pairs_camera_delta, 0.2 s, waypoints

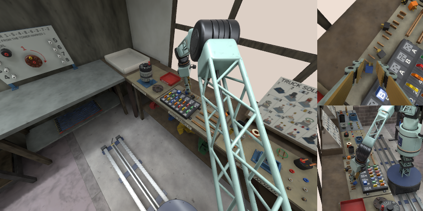R 281 -160 1019, 33 68 65, -30 73 -61, 42. Base. Camera 711, 0 -67 -74

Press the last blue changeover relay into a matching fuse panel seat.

position x=+0 y=+7 z=+10 | base forward=+0 left=-1 turn_left=+0.0
